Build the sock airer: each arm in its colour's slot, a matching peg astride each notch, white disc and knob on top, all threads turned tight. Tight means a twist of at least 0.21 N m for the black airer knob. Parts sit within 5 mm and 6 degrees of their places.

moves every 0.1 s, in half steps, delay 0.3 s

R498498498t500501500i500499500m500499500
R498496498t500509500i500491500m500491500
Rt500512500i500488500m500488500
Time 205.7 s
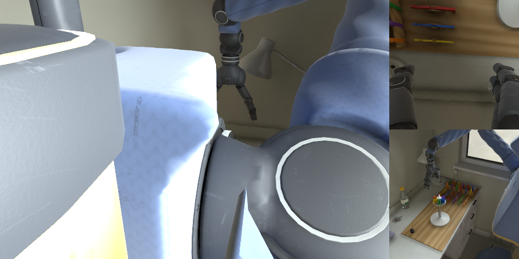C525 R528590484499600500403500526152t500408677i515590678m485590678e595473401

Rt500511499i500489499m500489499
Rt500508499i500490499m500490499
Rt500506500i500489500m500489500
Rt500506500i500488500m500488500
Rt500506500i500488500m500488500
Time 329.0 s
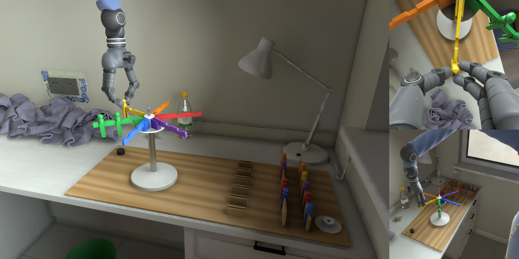C525 R435574479501600492431495428007t500484676i515518679m485509675e501442413

hold
R498494498m500503501
R498476498
R502454498
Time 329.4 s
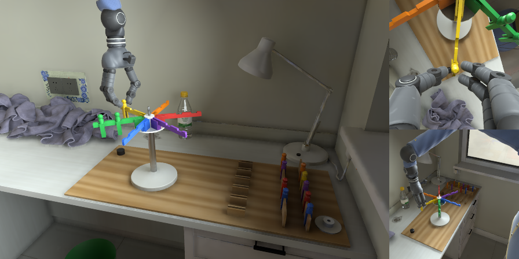C525 R435574479501600492431495428022t500477676i515522678m485520677e501442413

R528440488500504500500e521464473
R564442475500508498500
R595458466500512498500
R609476465500516500500
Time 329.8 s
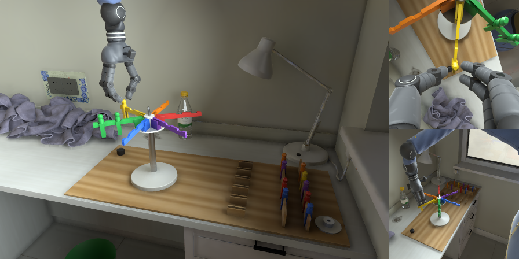C525 R436568479501600492431495428023t500476676i515523678m485522678e502439412

R615488464502518500500e570500427
R616492461502520498500
R612496462502522498500
R611498463502524498500
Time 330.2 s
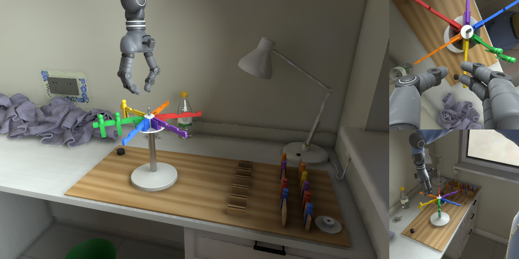C525 R457561472500600493424495435023t500476676i515523678m485522678e514434399

R612504462502524498500e552514431
R612510462502526498500e548516432
R612516462502528498500e545522435
R612522460502528498500e543528435
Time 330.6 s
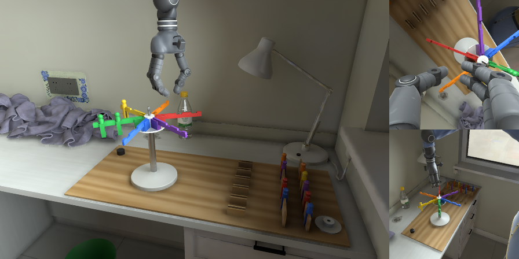C525 R484561464500600494413497450024t500476676i515523678m485522678e531436378

R609526463502526498500e539532438
R609530463503528497500e534534443
R609536463503528497500e531534446
R607538464503528497500e527534449
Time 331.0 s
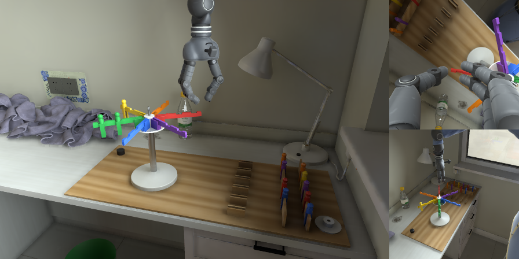C525 R509566456499600495405498469024t500476676i515523678m485522678e540441363

R603542465502528498500e523534456
R603544465502528498500
R601546467503526497500
R603550465503524497500
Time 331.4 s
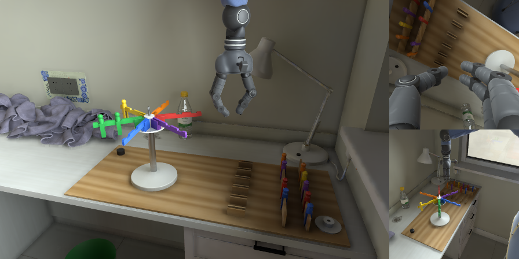C525 R530574450499600497401499487024t500476676i515523678m485522678e545445354

R603552466503524497500e511532477
R601554467502522498500
R597556468502520498500
R595560466502520498500
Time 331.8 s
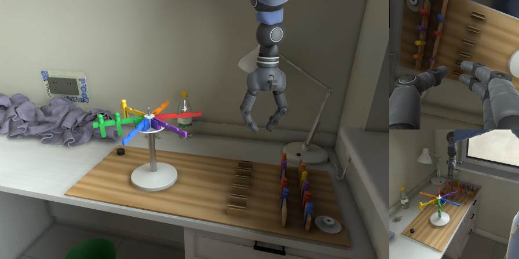C525 R552585443499600498400499506024t500476676i515523678m485522678e550453345

R588562470504516499500
R576562475504512499500
R551556480502508498500
R524544490
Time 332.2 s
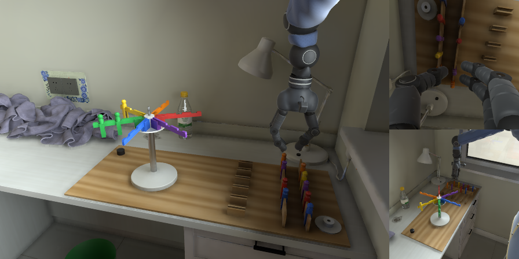C525 R573598436499600499402499521024t500476676i515523678m485522678e551460342

R507522496
R498504498502500498500e501522504
hold
hold
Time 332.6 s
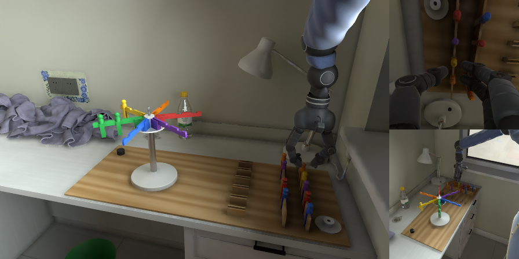C525 R584610433499600499403499526024t500476676i515523678m485522678e551468343

R498516498e494526512
R498532500e495542515
R498540498
R496532499
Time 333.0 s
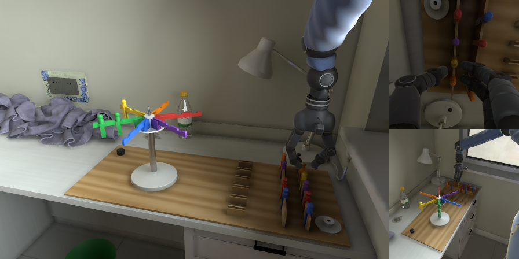C525 R584611433500600500403500526024t500476676i515523678m485522678e551470342

R497518497
R497502497
hold
Rt500503500i500497500m500496500
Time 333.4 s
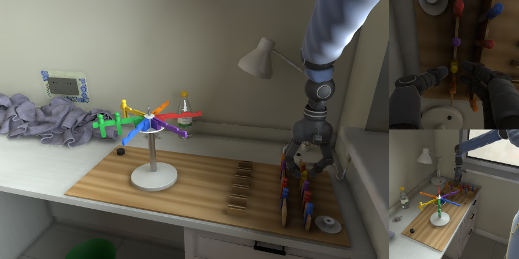C525 R584619433500600500403500526024t500476676i515523678m485522678e551475344

Rt500504500i500496500m500495500
Rt500504500i500496500m500495500
Rt500504500i500496500m500495500
R498496498t500504500i500496500m500495500
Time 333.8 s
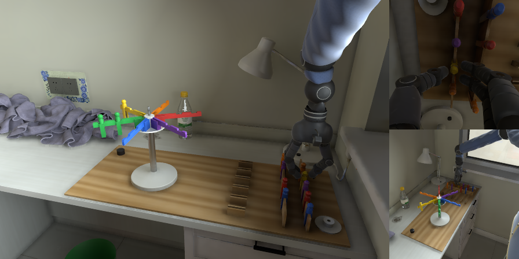C525 R584619433500600500403500526021t500478676i515521678m485520678e551475344

Rt500504500i500496500m500496500
Rt500504500i500496500
Rt500501500i500499500
Rt500504498i500496498m500496498
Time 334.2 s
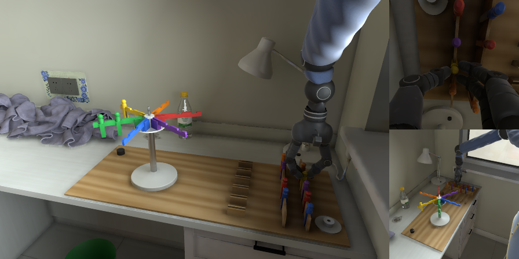C525 R584619433500600500403500526009t500483676i515516678m485514678e551476344

Rt500508496i500493497m500493497
Rt500509496
Ri500492497m500495498
hold
hold
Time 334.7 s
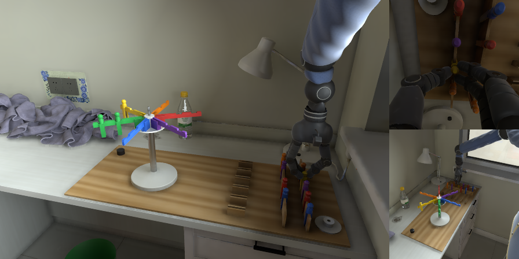C525 R584619433500600500403500526005t500485676i515515678m485510676e551476344

Rm500499500
R496492499
R496472499
R496446499
R494418499
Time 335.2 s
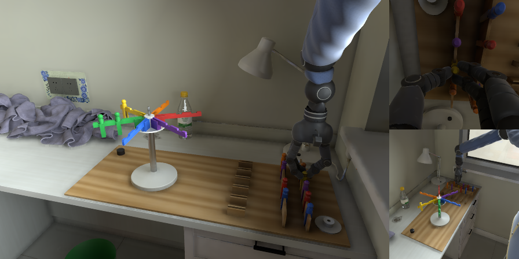C525 R584619433500600500403500526001t500486675i515515677m485505675e551476344

R486400501500498500500i500491497
R469392507498494500500e504460489
R447394512498488500500e498456500
R434396517498486500500
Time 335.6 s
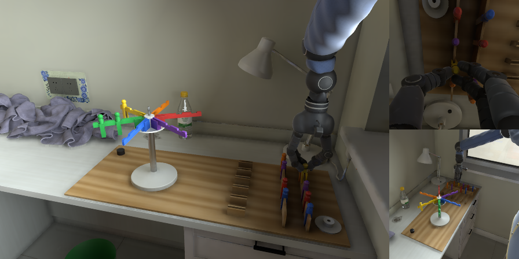C525 R583607433500600500403500526001t500487675i515515678m485505675e553469338

R426400519496484501500
R422408520496482501500
R417410523496480501500
R411414522496478501500e491464523
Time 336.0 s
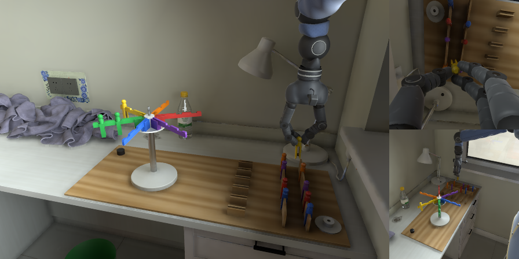C525 R574587436500600501402500519001t500487675i515515678m485505675e553462335

R407422523497478503500e488462529
R401428524497476503500
R397434527496476501500
R394444528496476501500
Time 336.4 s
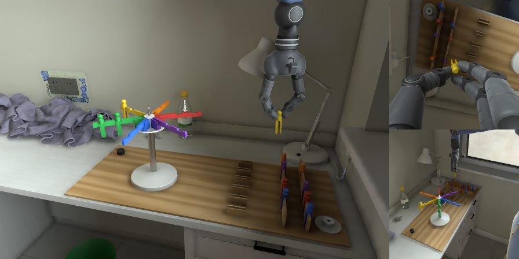C525 R558569440501600499400501505001t500487675i515515678m485505675e552455336

R390450529497476503500e479464552
R386458530497474503500e469436560
R384464530497474503500e460422567
R383470528497474503500e462446566
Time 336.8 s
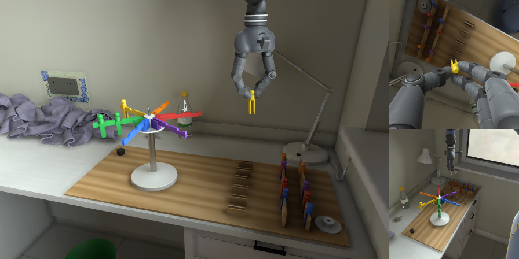C525 R537556445501600497401501488001t500487675i515515678m485505675e549448342

R383476528497476503500e464470568
R383486528497476503500e464484570
R384492530498476502500e462488570
R382496531498476502500e459490573
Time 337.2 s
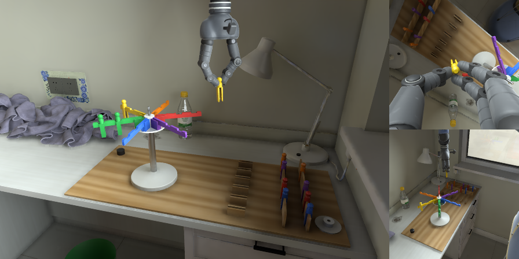C525 R513548452501600495405499469001t500487675i515515678m485505675e542434355

R380498531498478502500e447472575
R381500529498480502500e439464575
R379502529498480502500e439476575
R383510528498482502500e445496574
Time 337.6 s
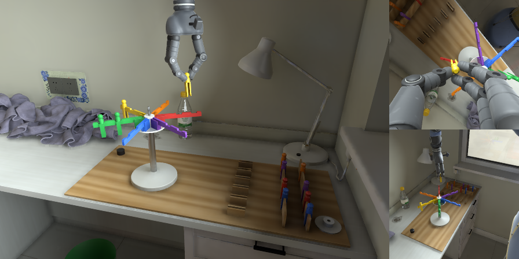C525 R486547459501600493413497451001t500487675i515515678m485505675e530428374

R389518527498484502500t500506498i500490496e447510573
R395528526500486502500e450518569
R409536523500490502500e454524562
R438540514500494502500e467528546
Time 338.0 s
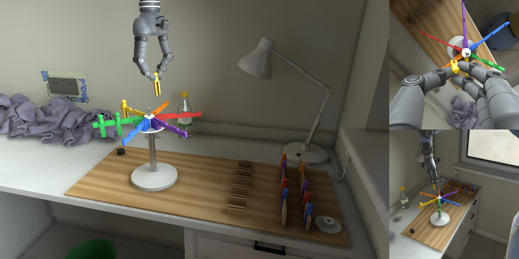C525 R464548465501600492420496441001t500487675i515515678m485505675e520424387

R466536506
R487522499
hold
hold
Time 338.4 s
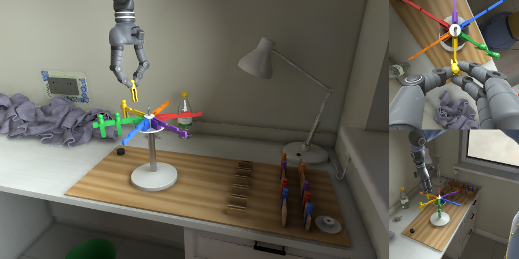C525 R446556470501600491425495434001t500487675i515515678m485505675e510427400

hold
hold
hold
R496502501
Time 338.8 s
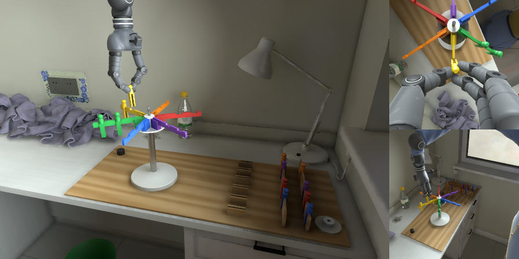C525 R444559470500600492425495434001t500487675i515515678m485505675e509429402

R494506501
R496510499
R498514498500498500500
R498522498
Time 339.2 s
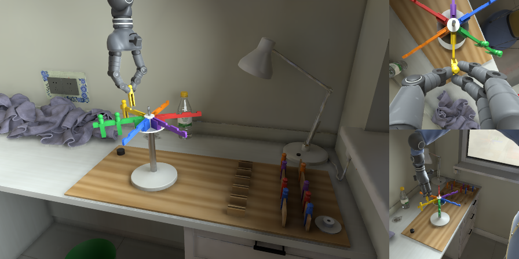C525 R444559470500600492425495434001t500487675i515515678m485505675e509430402

R498528498500496500500
R497534497500494500500t500506498i500489496
R497536497500494500500
R497532497500494500500
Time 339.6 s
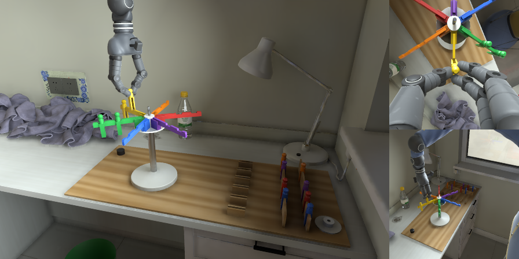C525 R444563470500600491425494434001t500487675i515515678m485505675e509432403

R498524498500494500500e496514509
R498516498500494500500e495510507
R496508499502494500500e500506502
hold
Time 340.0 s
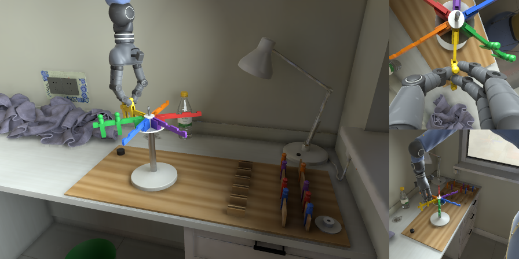C525 R444572470500600491429494430001t500487675i515515678m485505675e508437405

hold
hold
Rt500505499i500491497
Rt500502499i500497499
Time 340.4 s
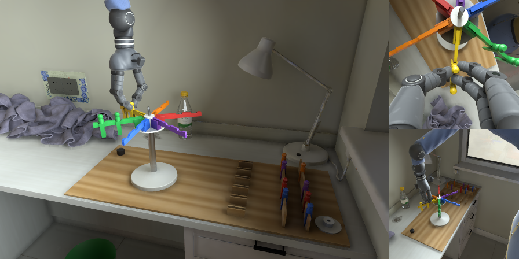C525 R444574470501600492431494428001t500487675i515515678m485505675e508437406

Rt500499500i500501500m500501500
Rt500498500i500502500m500502500
Rt500497500i500503500m500504500
Rt500496499i500504499m500505500
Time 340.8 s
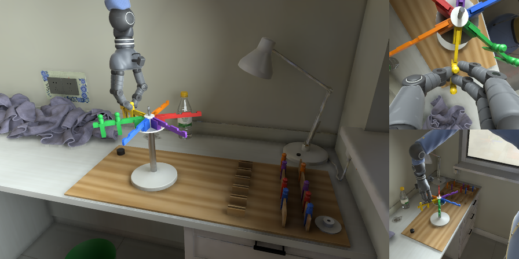C525 R444574470501600492431494428001t500487676i515516678m485505675e508437406

Rt500493500i500506500m500512502
Rt500494501i500503500m500513503
Rt500495501
Rm500506501
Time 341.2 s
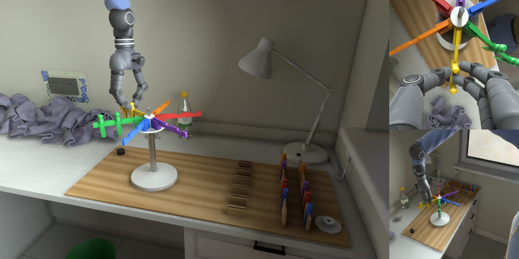C525 R444574470501600492431494428008t500483676i515519678m485508675e508437406

R498494498
R498472498
R501448496
R525430484500506500500
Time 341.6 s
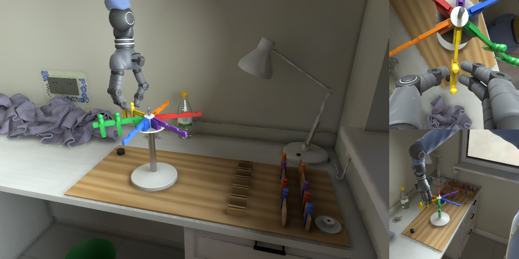C525 R444574470501600492431494428022t500477676i515522678m485520677e508437406

R557428469500510500500e544464441
R586448454500516500500e562476422
R603474446502520498500e569496417
R610496442502524498500e573512414
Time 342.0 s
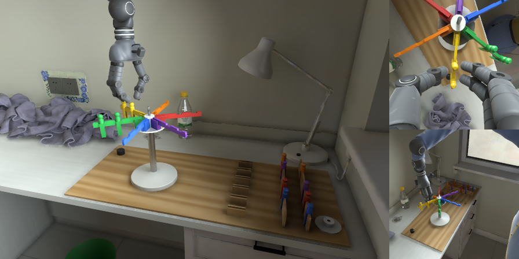C525 R446565469501600492430495429023t500476676i515522678m485522678e511432402

R610508442502526498500e570520412
R608518443502528498500e565526414
R607526445502530498500e559530415
R606532443502532498500
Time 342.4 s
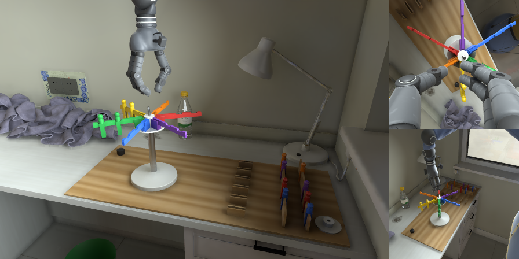C525 R470559457500600493419496441023t500476676i515522678m485522677e529431378

R603536446502532498500
R602544444502532498500e546542420
R601546447503532497500e540540421
R601548447503534497500e537542420
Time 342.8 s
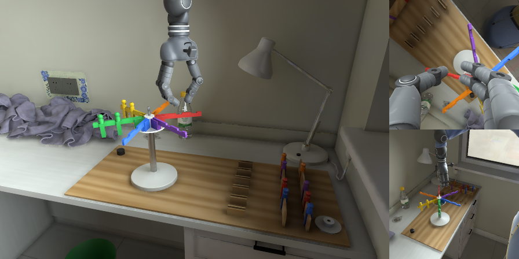C525 R490564448499600495409497458023t500476676i515522678m485522677e538435364

R599550447503534497500
R599554447503532497500
R599554449502530498500
R597554449502530498500e518540443
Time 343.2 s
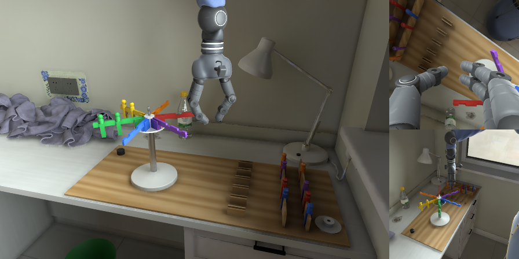C525 R513574436499600496402498481023t500476676i515522678m485522677e548444346

R597554449503528497500e515534441
R595554448503526497500e512532446
R593556448502524498500
R586562454502520500500
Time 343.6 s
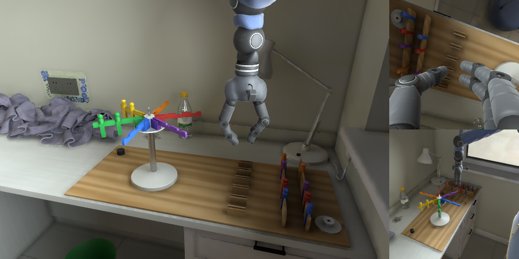C525 R535586426499600498400499504023t500476676i515522678m485522677e553453331

R577566460502516500500
R551558472502510498500
R525544484e502534500
R505522495
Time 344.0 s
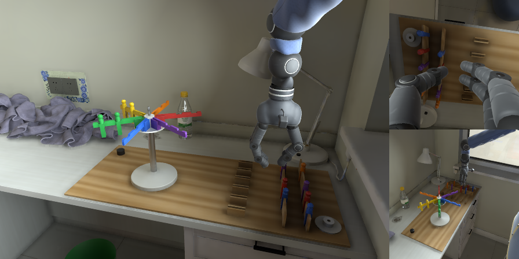C525 R555600416499600499402499522023t500476676i515522678m485522677e555460321

R499504496
hold
hold
hold
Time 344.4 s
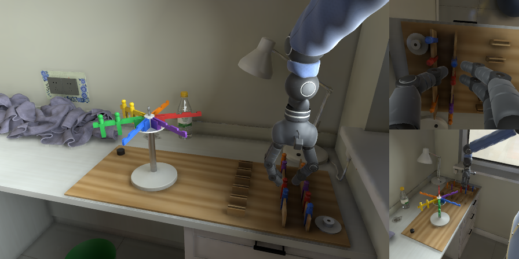C525 R563610412499600499403500526023t500476677i515522678m485522677e556466319

hold
R498516500e500518510
R498532500e501532512
R498540498
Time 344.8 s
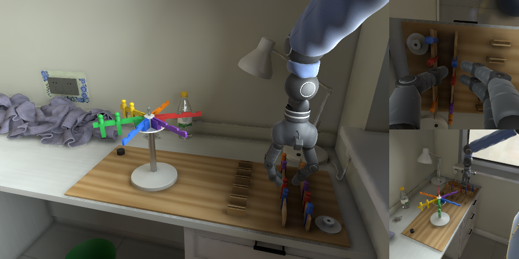C525 R562610412500600500403500526023t500476677i515522678m485522677e556466319

R498532498
R498516498502500500500e498524502
hold
R497498497
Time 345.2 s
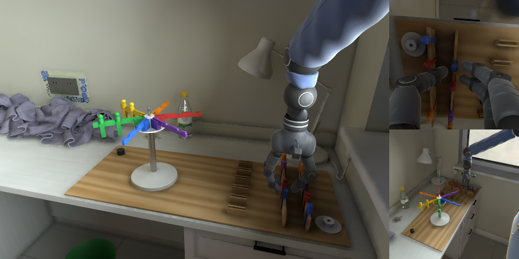C525 R563617412500600500403500526023t500476677i515522678m485522677e556470320

Rt500504500i500496500m500497500
Rt500505500
Rt500505500i500496500m500496500
Rt500505500i500496500m500496500
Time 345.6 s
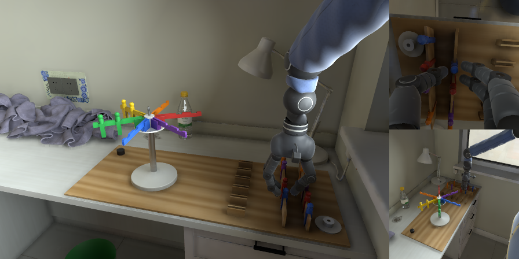C525 R562619412500600500403500526023t500476676i515522678m485522677e556473320

Rt500505500i500496500
Rt500504500i500496500m500496500
Rt500501500i500499500
Rm500500501
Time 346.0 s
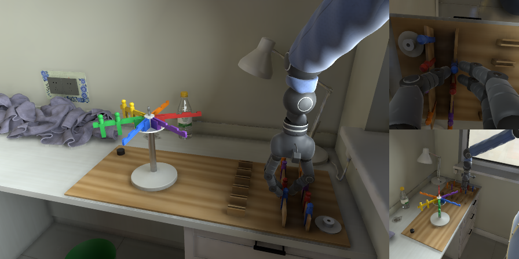C525 R563619412500600500403500526012t500483676i515517678m485517678e556473320

Rt500504498i500496498m500499499
Rt500509496i500493497m500496498
Rt500511495i500491497m500494497
Rt500510496
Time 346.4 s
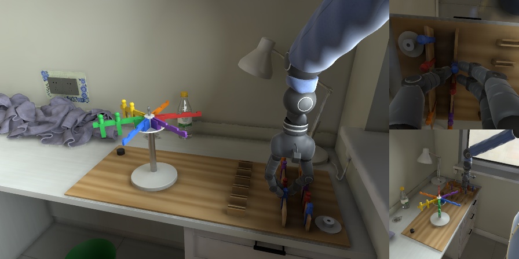C525 R562619412500600500403500526009t500484677i515516678m485515678e556473320

hold
Rt500508497m500499500
hold
R496492499
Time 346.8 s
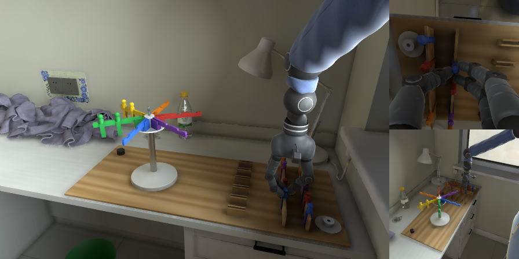C525 R563619412500600500403500526003t500487676i515516678m485509675e556473320

R496472499
R496448499
R492420500t500509497i500491497
R484400502m500499500
R464394504i500489496
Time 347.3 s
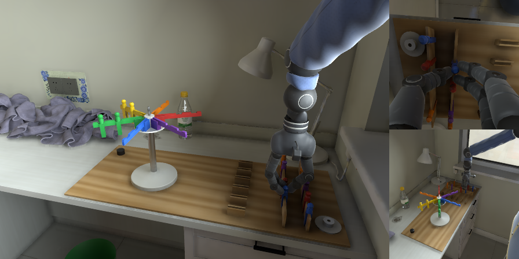C525 R562614412500600500403500526003t500487676i515516678m485509675e556472317

R443398509498502502500e499474494
R427406514
R418410517
R415414513498502502500
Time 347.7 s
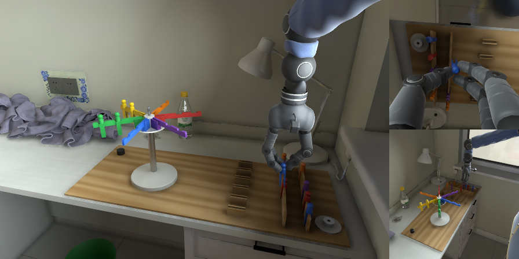C525 R558596413500600501403500526002t500488676i515516678m485508675e556468312

R411416514
R409420514498502502500e496474528
R405424515498502502500
R402428518499502504500
